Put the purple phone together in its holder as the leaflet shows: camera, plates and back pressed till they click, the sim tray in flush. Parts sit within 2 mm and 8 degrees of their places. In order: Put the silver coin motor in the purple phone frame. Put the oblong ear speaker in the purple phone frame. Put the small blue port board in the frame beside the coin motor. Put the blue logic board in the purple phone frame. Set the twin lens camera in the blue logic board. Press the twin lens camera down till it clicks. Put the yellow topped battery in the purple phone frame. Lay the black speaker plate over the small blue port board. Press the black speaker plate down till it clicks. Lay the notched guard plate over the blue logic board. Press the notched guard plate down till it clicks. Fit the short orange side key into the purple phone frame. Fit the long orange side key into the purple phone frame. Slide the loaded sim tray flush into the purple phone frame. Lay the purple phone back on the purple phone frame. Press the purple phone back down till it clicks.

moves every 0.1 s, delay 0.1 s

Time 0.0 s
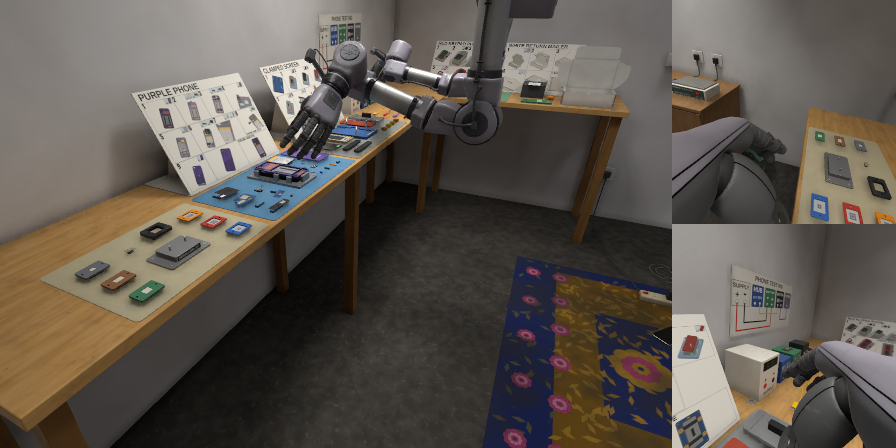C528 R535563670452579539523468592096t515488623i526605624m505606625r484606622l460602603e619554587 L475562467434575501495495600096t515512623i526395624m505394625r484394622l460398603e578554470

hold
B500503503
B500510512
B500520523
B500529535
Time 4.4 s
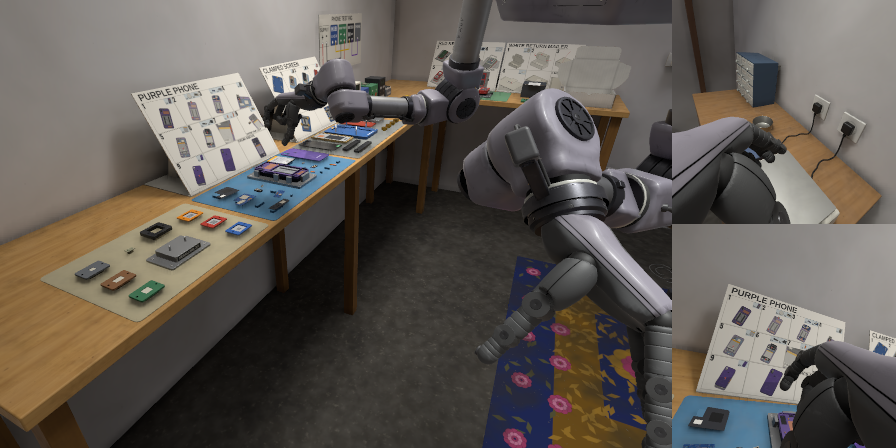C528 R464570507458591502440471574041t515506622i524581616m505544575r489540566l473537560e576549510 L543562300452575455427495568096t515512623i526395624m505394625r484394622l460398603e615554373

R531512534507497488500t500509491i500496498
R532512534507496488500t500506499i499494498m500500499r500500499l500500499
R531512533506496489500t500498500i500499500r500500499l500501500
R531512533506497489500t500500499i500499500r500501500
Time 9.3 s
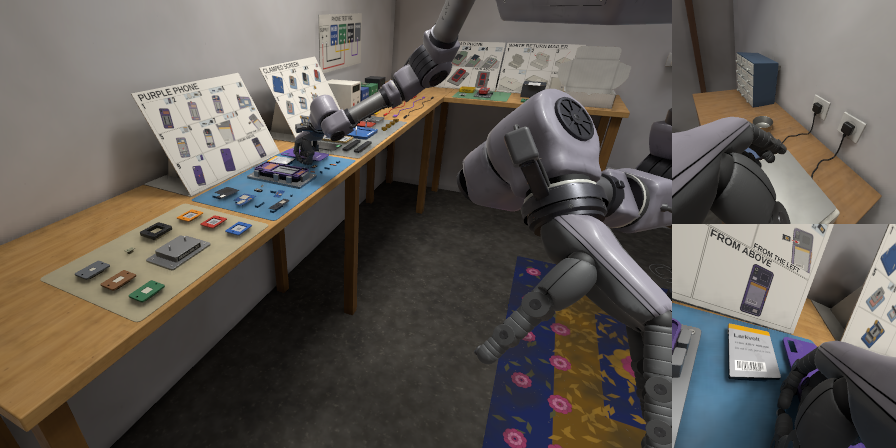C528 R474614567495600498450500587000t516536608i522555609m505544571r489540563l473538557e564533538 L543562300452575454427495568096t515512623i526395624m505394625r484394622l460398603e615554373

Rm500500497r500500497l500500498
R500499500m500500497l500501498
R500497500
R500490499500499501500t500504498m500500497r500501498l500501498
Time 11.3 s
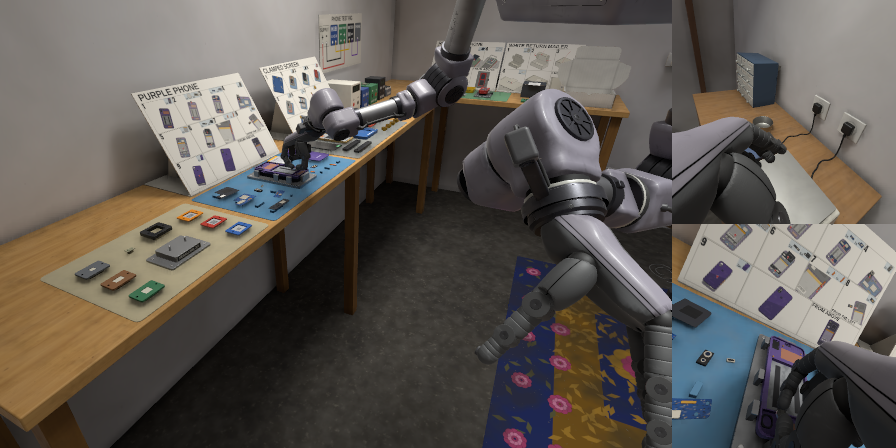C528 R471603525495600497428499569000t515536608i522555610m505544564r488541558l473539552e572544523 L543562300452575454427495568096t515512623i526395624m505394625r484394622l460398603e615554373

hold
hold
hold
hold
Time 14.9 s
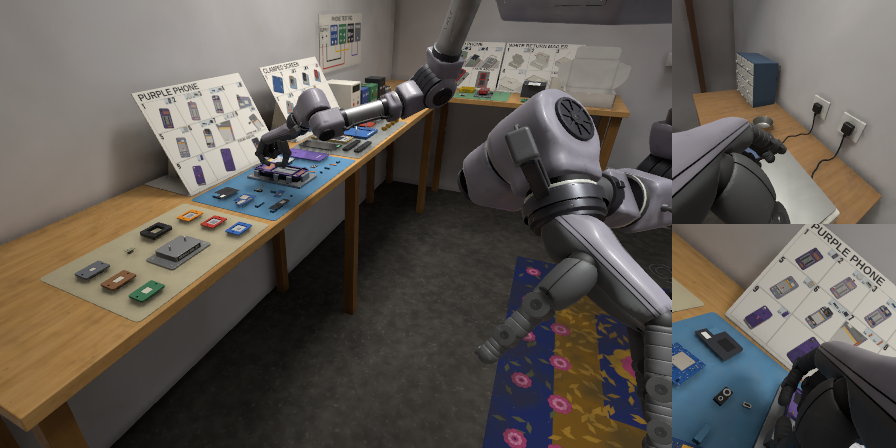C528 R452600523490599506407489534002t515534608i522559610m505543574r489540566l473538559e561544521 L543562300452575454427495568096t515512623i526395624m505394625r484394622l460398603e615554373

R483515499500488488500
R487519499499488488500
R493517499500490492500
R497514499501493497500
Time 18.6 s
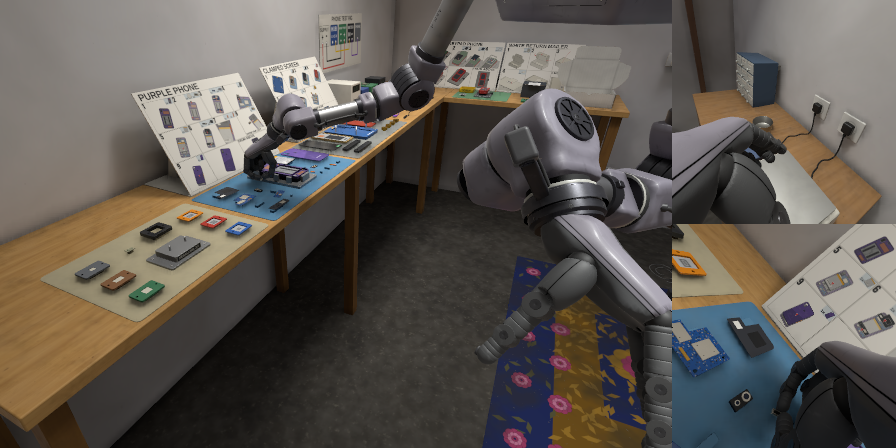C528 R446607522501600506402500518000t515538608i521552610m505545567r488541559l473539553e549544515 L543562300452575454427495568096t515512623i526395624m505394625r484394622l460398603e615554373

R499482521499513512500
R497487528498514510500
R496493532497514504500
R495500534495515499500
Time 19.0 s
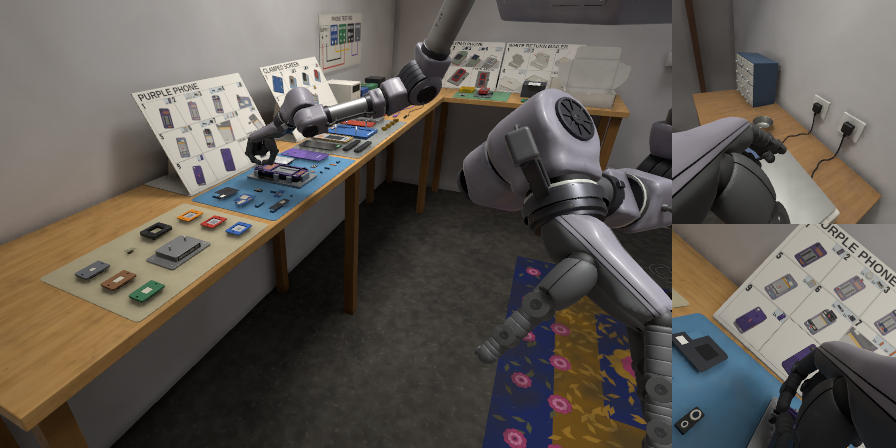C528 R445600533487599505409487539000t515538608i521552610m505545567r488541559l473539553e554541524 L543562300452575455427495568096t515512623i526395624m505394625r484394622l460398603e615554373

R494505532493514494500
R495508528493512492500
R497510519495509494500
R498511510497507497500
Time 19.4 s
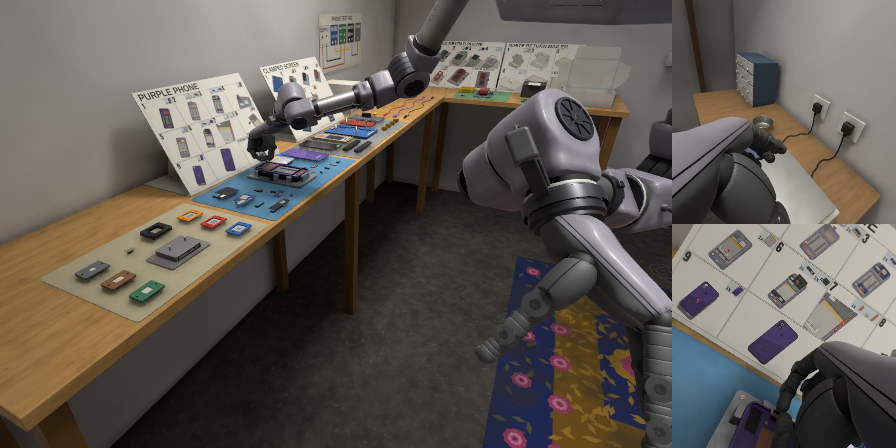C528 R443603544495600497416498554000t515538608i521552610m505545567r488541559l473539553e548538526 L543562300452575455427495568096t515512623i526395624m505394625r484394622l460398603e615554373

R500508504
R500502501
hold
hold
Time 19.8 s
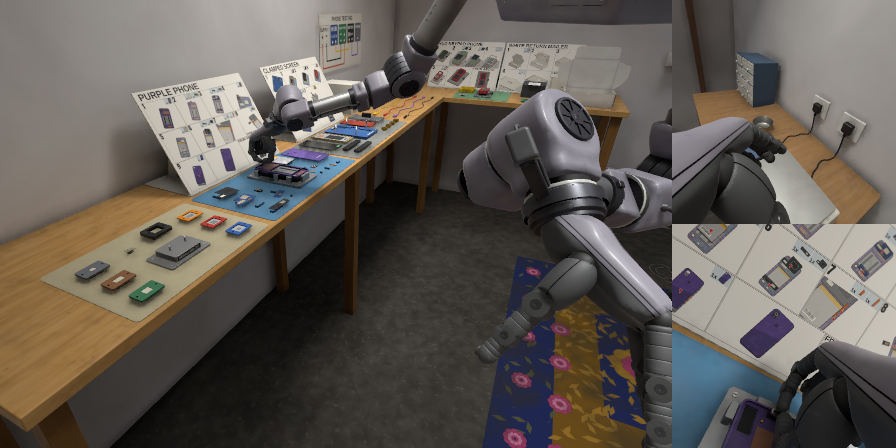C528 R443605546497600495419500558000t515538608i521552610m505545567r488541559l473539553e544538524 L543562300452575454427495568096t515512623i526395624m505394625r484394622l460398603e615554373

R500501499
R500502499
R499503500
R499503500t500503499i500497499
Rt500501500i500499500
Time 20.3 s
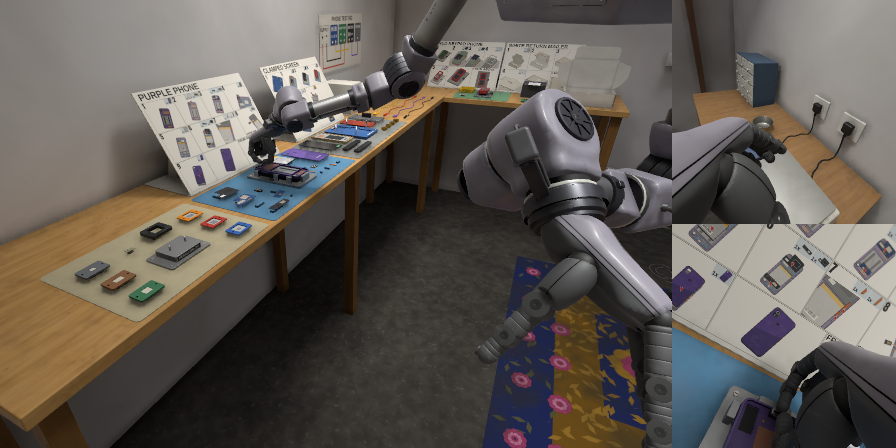C528 R443606546497600495419500558000t515538608i521552610m505545567r488541559l473539553e544538523 L543562300452575454427495568096t515512623i526395624m505394625r484394622l460398603e615554373

Rt500499500i500501500
hold
Rt500498500i500502500
Rt500497500i500505500m500499503r500499503l500499503
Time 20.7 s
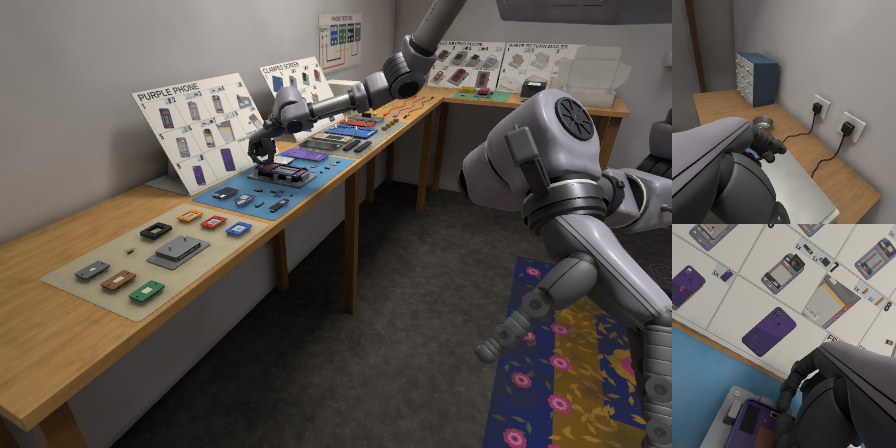C528 R443606545497600495419500558000t515537609i521553610m505545567r488541559l473539553e544538523 L543562300452575454427495568096t515512623i526395624m505394625r484394622l460398603e615554373

Rt500498500m500499505r500499505l500499504
Rm500500505l500499504
Rm500500504r500500503l500500503
Rm500500503r500500502l500500502
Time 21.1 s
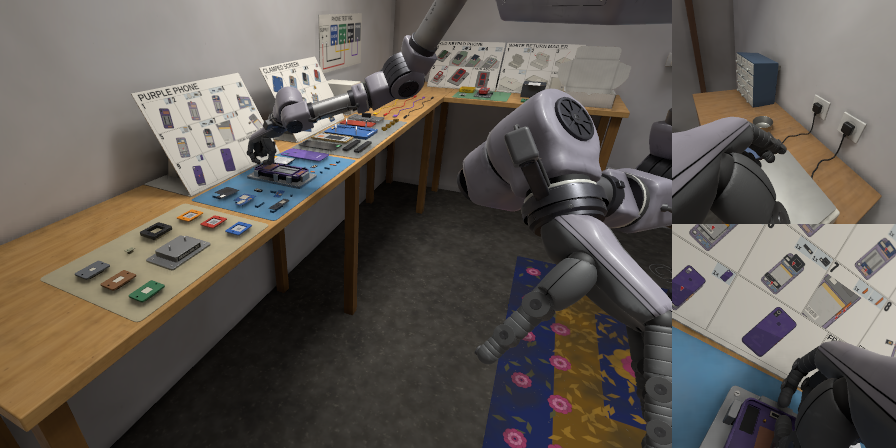C528 R443606545497600495419500558001t515535609i522558610m505544572r489540564l473538557e544538523 L543562300452575454427495568096t515512623i526395624m505394625r484394622l460398603e615554373

Rt500501500
Rl500500501
hold
R500499500
R501493499500501501500
R503486495501501502500
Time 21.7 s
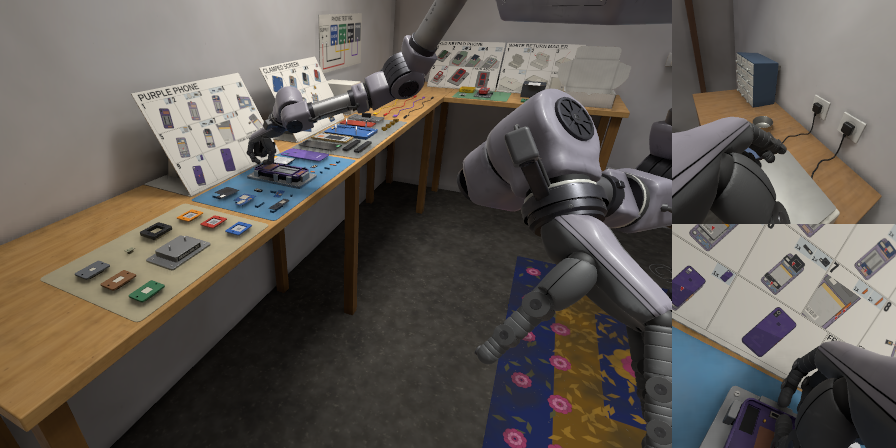C528 R443606545497600495419500558000t515536609i522558610m505544574r489540566l473538559e544538523 L543562300452575454427495568096t515512623i526395624m505394625r484394622l460398603e615554373

R507484485503501505500
R512486474504501509500t500498500i500501500
R516492468505501513500t500495500i500505500
R517495467505501515500t500492500i501508500
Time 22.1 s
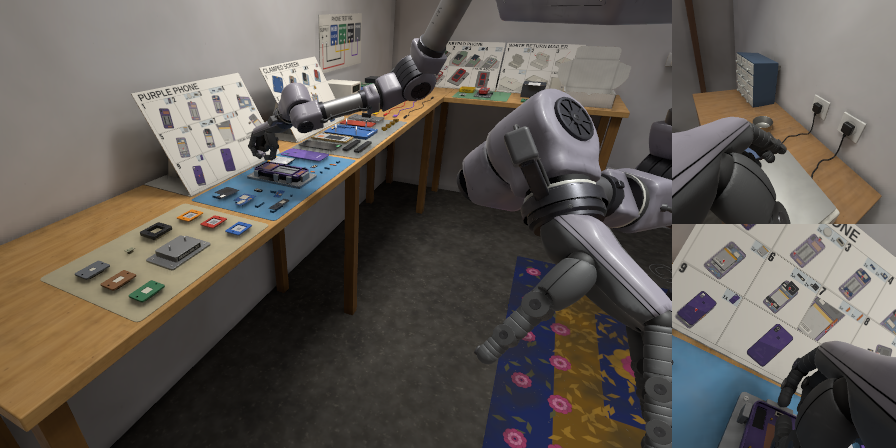C528 R446599538487599501420489559001t515535609i522558610m505544574r489540566l473538559e552540525 L543562300452575454427495568096t515512623i526395624m505394625r484394622l460398603e615554373

R517498462502501512500
R518499457500501507500
R518501456498501501500
R517503458496502496500
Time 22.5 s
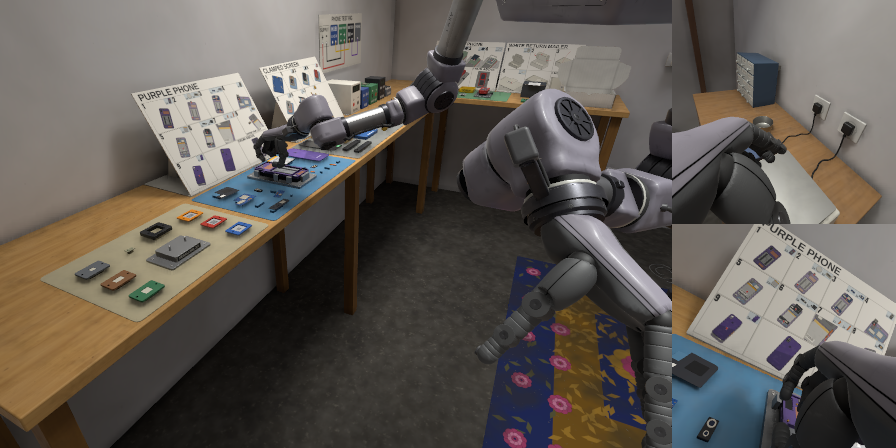C528 R453598521473596504424476560012t515528609i523566610m505544574r489540566l473538559e564546518 L543562300452575454427495568096t515512623i526395624m505394625r484394622l460398603e615554373

R513507464495502489500
R509511469495501485500
R506517477496500486500
R506523483497501489500
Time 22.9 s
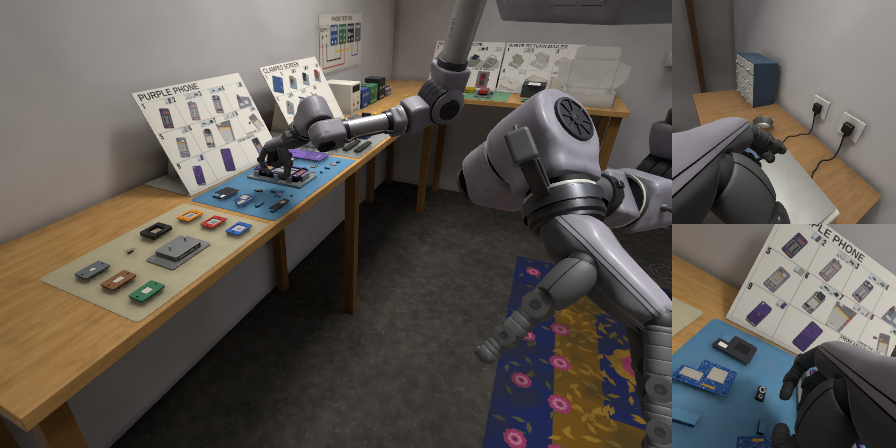C528 R458602506488599498423492563012t515528609i523566610m505544574r489540566l473538559e565551506 L543562300452575454427495568096t515512623i526395624m505394625r484394622l460398603e615554373

R504522491498501493500
R501516496
R500508500
hold
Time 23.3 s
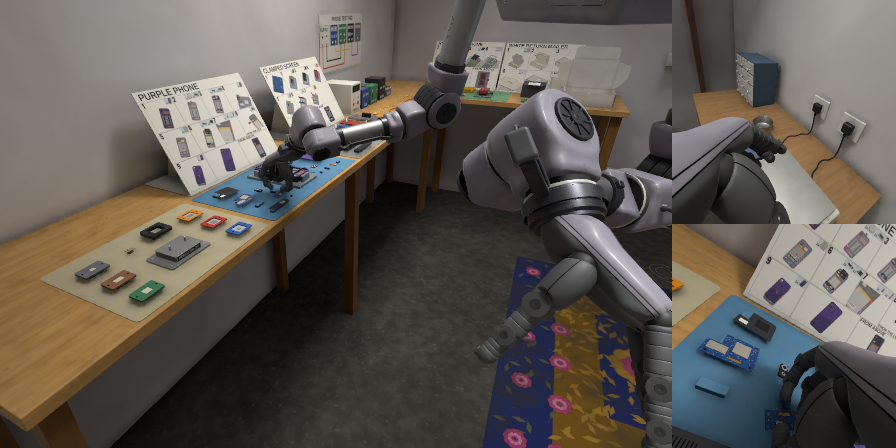C528 R460610503496600496423500564012t515528609i523566610m505544574r489540566l473538559e562552499 L543562300452575454427495568096t515512623i526395624m505394625r484394622l460398603e615554373

hold
R500503500
R500506500500499500500
R500507500
R500507500
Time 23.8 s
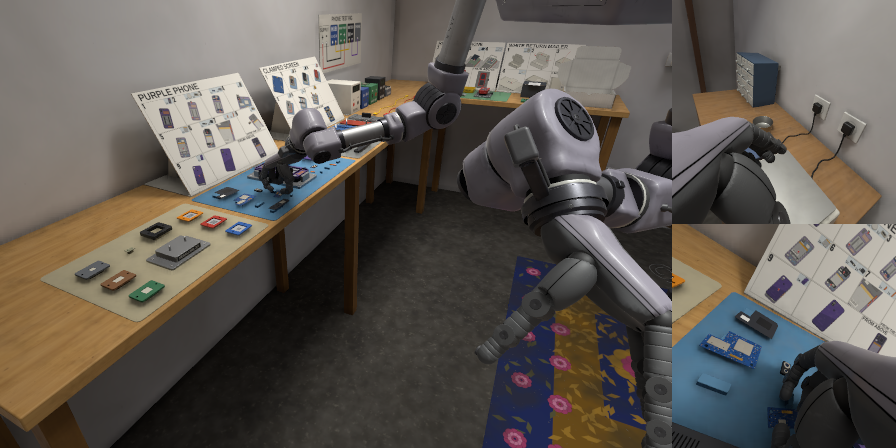C528 R460611503496600496423500563012t515528609i523566610m505544574r489540566l473538559e562552499 L543562300452575454427495568096t515512623i526395624m505394625r484394622l460398603e615554373

R500506500
R500504500
hold
hold
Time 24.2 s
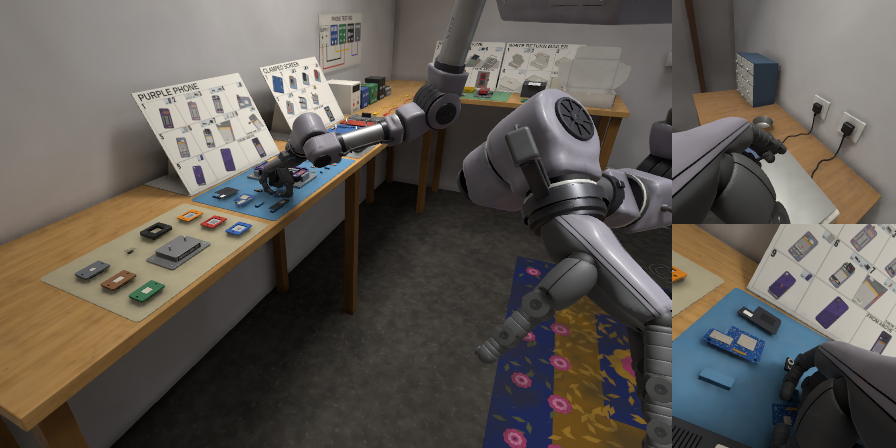C528 R460614503496600496422500563012t515527608i523566610m505544574r489540566l473538559e562552499 L543562300452575454427495568096t515512623i526395624m505394625r484394622l460398603e615554373

Rt500503500i500498500
Rt500507500i499495500
Rt500506500
Rt500503500i499495500
Rt500501500i499495500
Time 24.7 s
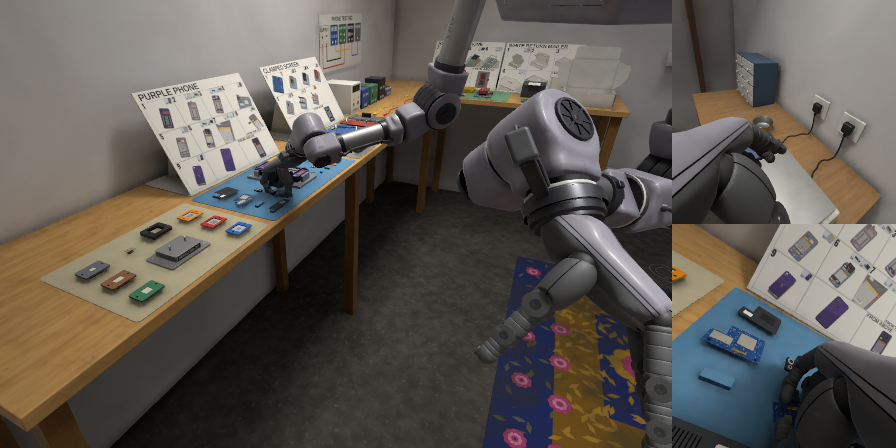C528 R460614503496600496422500563005t515533609i522561610m505544574r489540566l473538559e562552499 L543562300452575454427495568096t515512623i526395624m505394625r484394622l460398603e615554373

Rt500497499i500498499
Rt501501498i500497497m500500499r500500499l500500499
Ri500498498m500500497r500500497l500500497
Rt501505499i500496499
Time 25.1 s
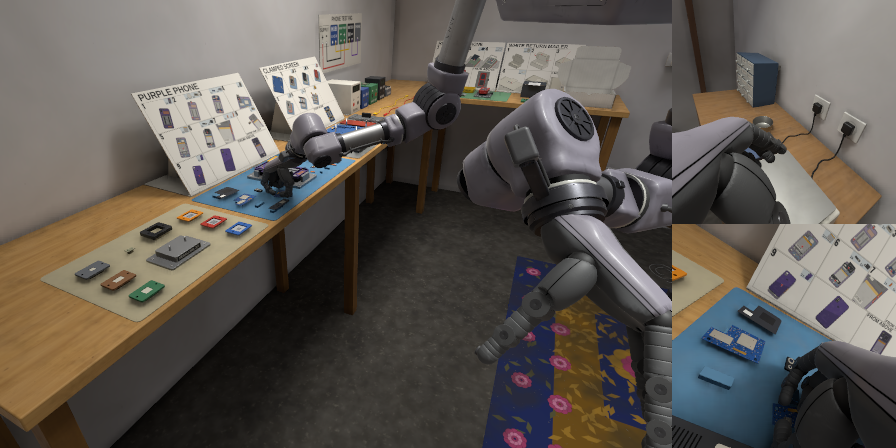C528 R460614503496600496422500563005t515531608i522559609m505544573r489540565l473538559e562552499 L543562300452575454427495568096t515512623i526395624m505394625r484394622l460398603e615554373

Rm500500497r500500497
Rm500500497r500501497l500500498
hold
hold
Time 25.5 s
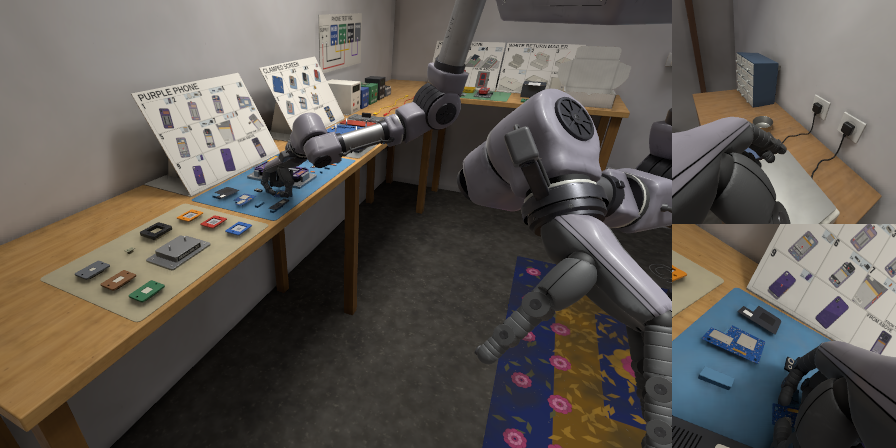C528 R460614503496600496422500563005t515532608i522559610m505544569r489541561l473538556e562552499 L543562300452575454427495568096t515512623i526395624m505394625r484394622l460398603e615554373

R500499500i500496498m500500498l500501499
R500497500
R500490500500500501500
R501483502501500502500
R504476506502500507500
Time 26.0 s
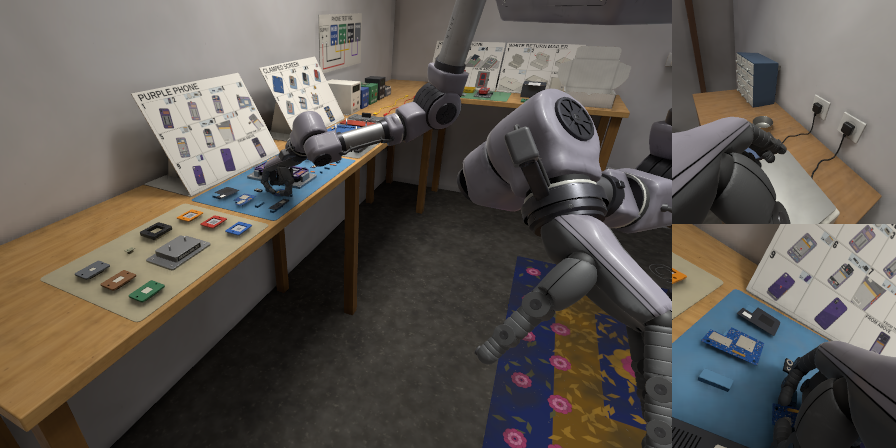C528 R460612503496600496422499563005t515532608i522559610m505544567r488541560l473539554e562552499 L543562300452575454427495568096t515512623i526395624m505394625r484394622l460398603e615554373

R508473513502500511500
R514478524503500510500
R517485532503500507500
R518494535501500500500
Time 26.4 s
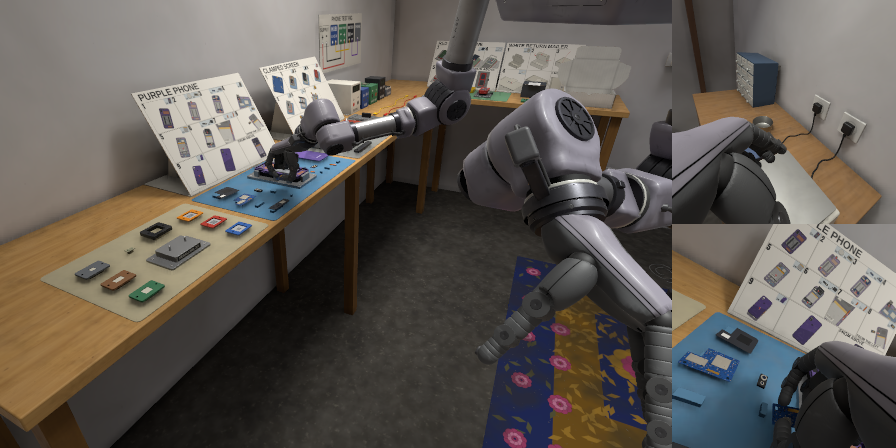C528 R463602509484599500423488563005t515532608i522559610m505544567r488541560l473539554e571550508 L543562300452575455427495568096t515512623i526395624m505394625r484394622l460398603e615554373

R516501535499500494500
R513505532497500490500i500495497
R511508527496500489500
R507510517498500492500
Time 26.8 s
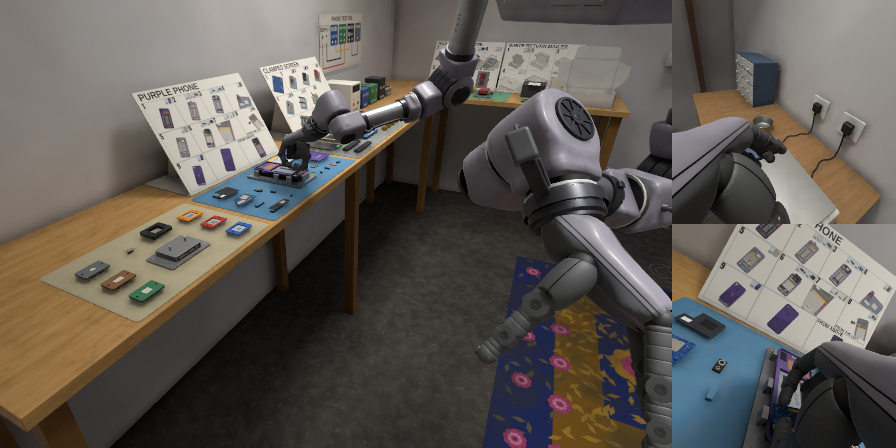C528 R471601523489599498423493563004t515532608i522559610m505544567r488541560l473539554e575543524 L543562300452575455427495568096t515512623i526395624m505394625r484394622l460398603e615554373

R504510508499500497500
R502507502
hold
hold
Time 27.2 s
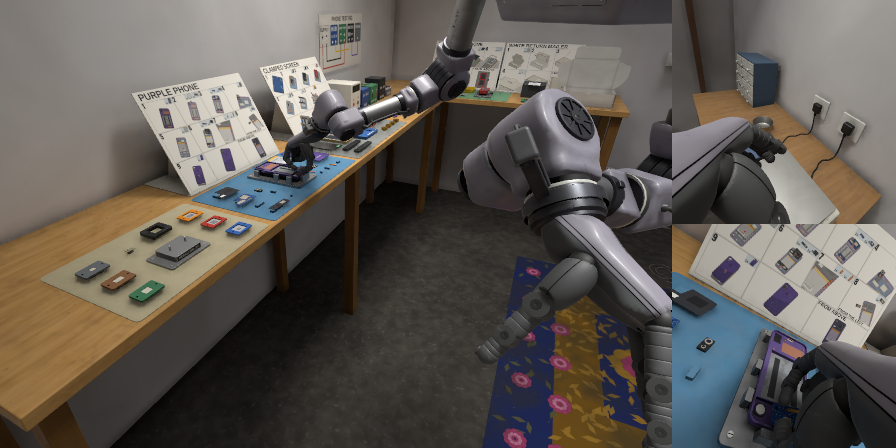C528 R473605528496600496422500563004t515532609i522559610m505544567r488541560l473539554e574541529 L543562300452575454427495568096t515512623i526395624m505394625r484394622l460398603e615554373

R500500500
hold
R500500500500504500500
R500501500500511500500
R500501499500512500500
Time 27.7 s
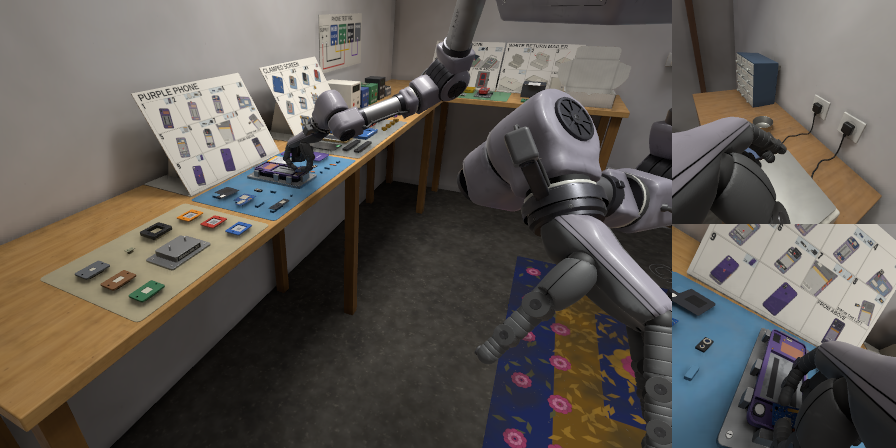C528 R473605528496600496424500565004t515532609i522559610m505544567r488541560l473539554e574541528 L543562300452575454427495568096t515512623i526395624m505394625r484394622l460398603e615554373

hold
hold
hold
R500501500
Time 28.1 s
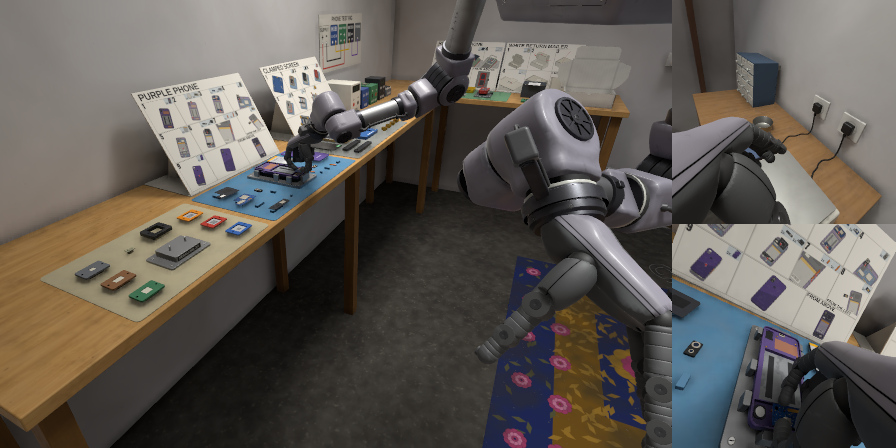C528 R473605528496600496431500572004t515532609i522559610m505544567r488541560l473539554e573543525 L543562300452575454427495568096t515512623i526395624m505394625r484394622l460398603e615554373

R500502500
R500502500500501500500
R499502500t501504499i500496499
Rt500501500i500499500
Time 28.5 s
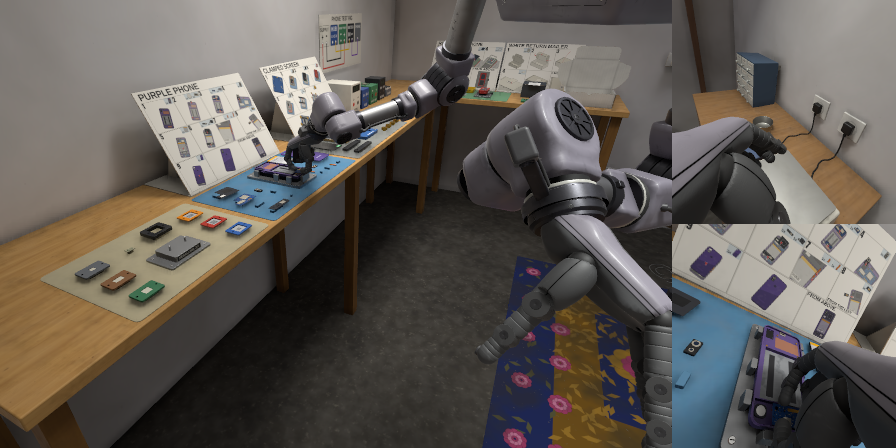C528 R473606528496600496431500573004t515532609i522559610m505544567r488541560l473539554e573543525 L543562300452575454427495568096t515512623i526395624m505394625r484394622l460398603e615554373

R500501500t500499500i500501500
hold
Rt500498500i500502500
Rt500498500
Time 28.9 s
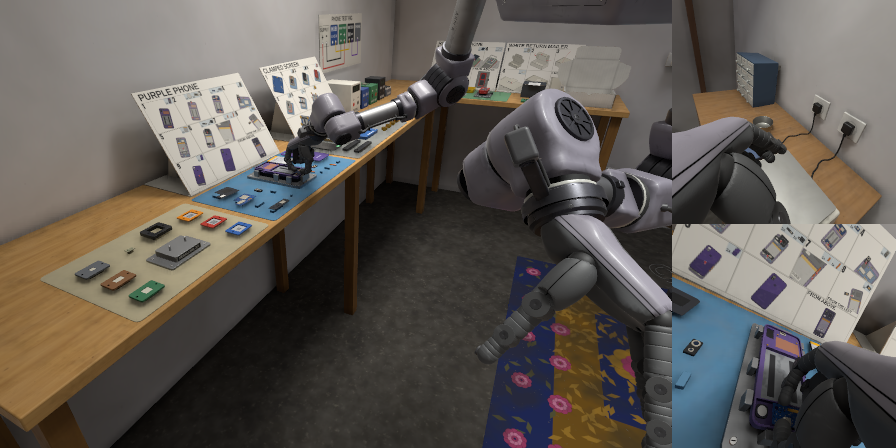C528 R473606528496600496432500573005t515531609i522559610m505544567r488541560l473539554e572543524 L543562300452575454427495568096t515512623i526395624m505394625r484394622l460398603e615554373

Rt500498500i500502500
Rt500498500
hold
hold
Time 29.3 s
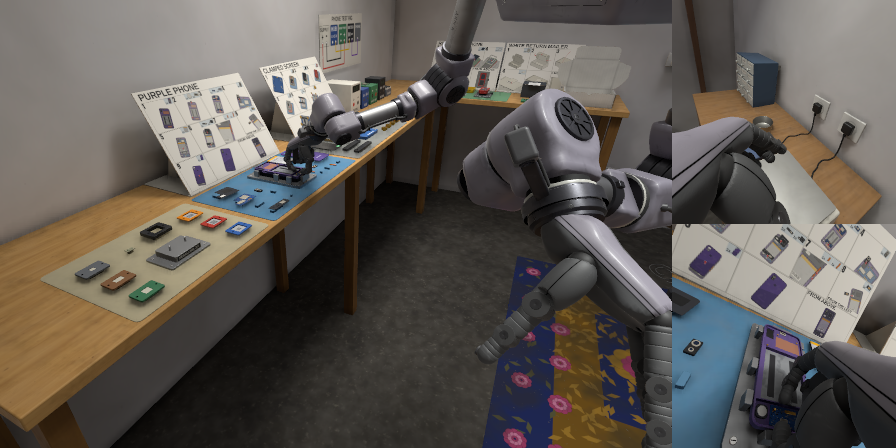C528 R473606528496600496432500573009t515529609i522562610m505544567r488541560l473539554e572543524 L543562300452575454427495568096t515512623i526395624m505394625r484394622l460398603e615554373

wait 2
R499493499500499500500
R496486496501499501500
R489483489502498505500t500501500i500501500m500500503r500500502l500499502
R482486481503497510500i500502500m500500505r500499504l500499503
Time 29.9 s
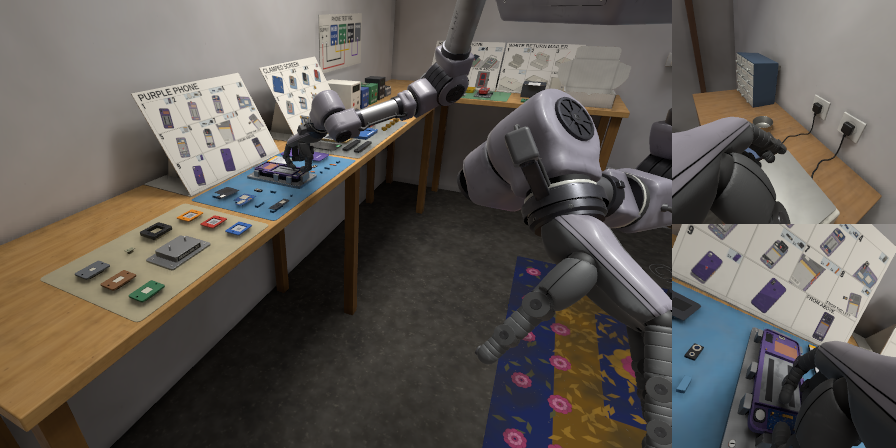C528 R472603527495600497431499572009t515528609i522562610m505544567r488541560l473539554e572543525 L543562300452575454427495568096t515512623i526395624m505394625r484394622l460398603e615554373

R479490477504497514500m500500505r500499504l500499504
R477494475505497516500m500500504r500500503
R474498472503497512500r500500502l500500502
R468499469500496506500
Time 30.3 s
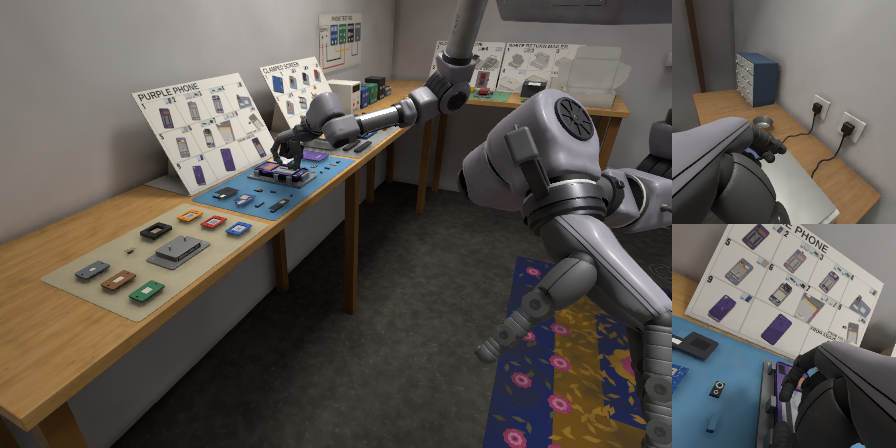C528 R463599519477597503430482569009t515529609i522564610m505544572r489540564l473537558e572548515 L543562300452575454427495568096t515512623i526395624m505394625r484394622l460398603e615554373

R464499468499496500500m500500501
R466501469498496495500
R470504473497497490500
R473508478497497486500
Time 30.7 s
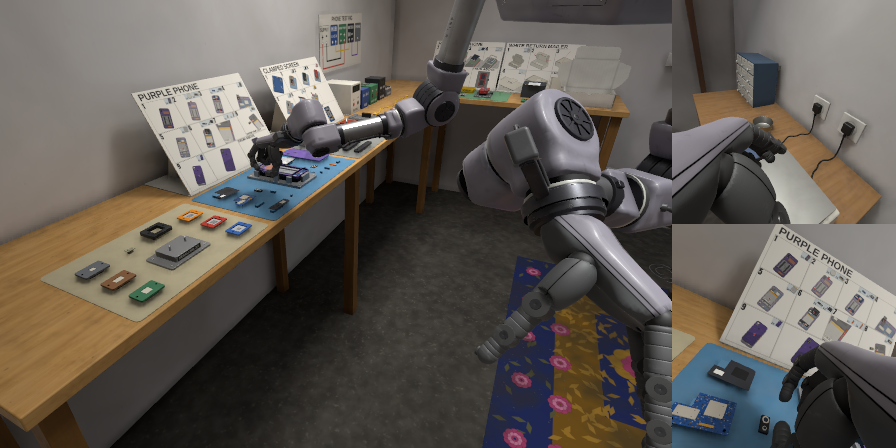C528 R449599506475597500426481565009t515529609i522564610m505543574r489540566l473538559e560551501 L543562300452575454427495568096t515512623i526395624m505394625r484394622l460398603e615554374

R477513481498497486500
R482518484499497489500
R490518490499498493500
R496515496
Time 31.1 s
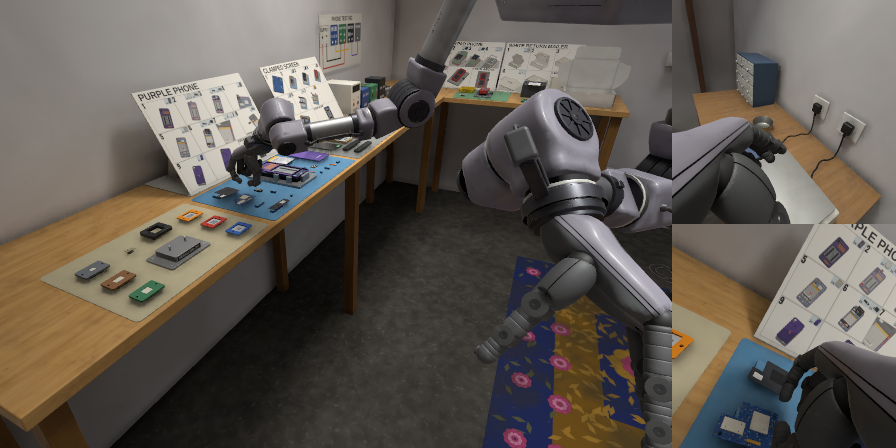C528 R439604497494600496422497562009t515529609i522564610m505543574r489540566l473538559e543549491 L543562300452575454427495568096t515512623i526395624m505394625r484394622l460398603e615554373

R500508500
R501503501
hold
hold
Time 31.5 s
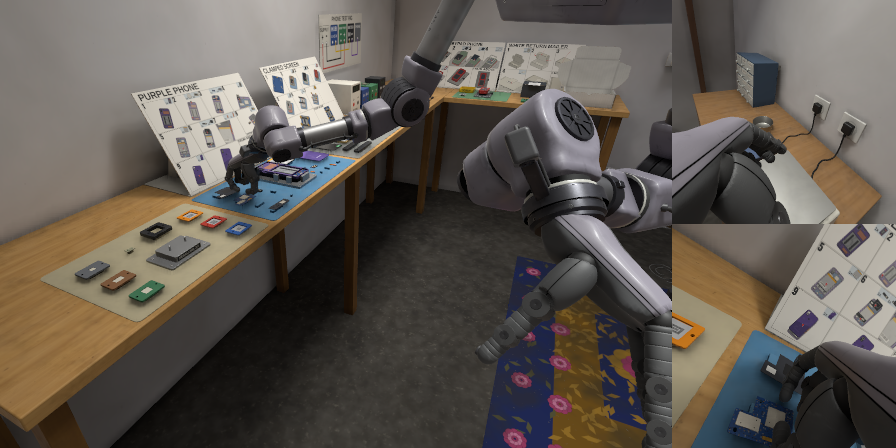C528 R438608496497600496421500561009t515529609i522564610m505543574r489540566l473538559e541548489 L543562300452575454427495568096t515512623i526395624m505394625r484394622l460398603e615554373

R500503500
R500505500500499500500
R500507500
R500507500
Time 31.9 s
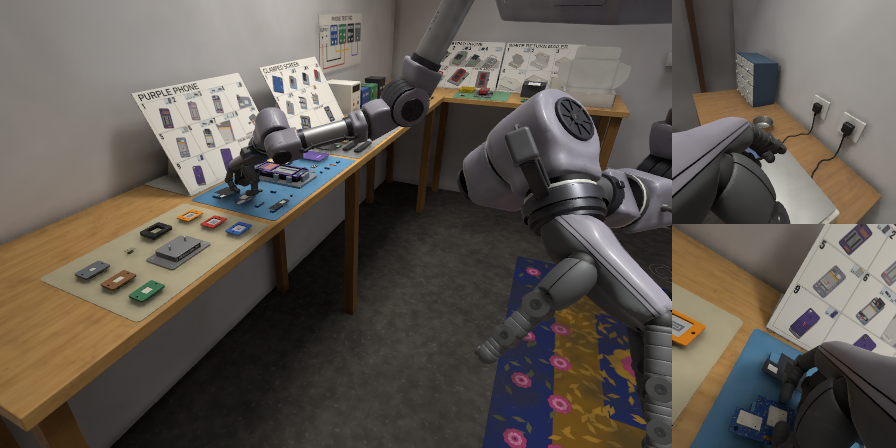C528 R438610496497600496421500561009t515529609i522564610m505543574r489540566l473538559e540548489 L543562300452575454427495568096t515512623i526395624m505394625r484394622l460398603e615554373

R500505500
R500503500
R500502500
hold
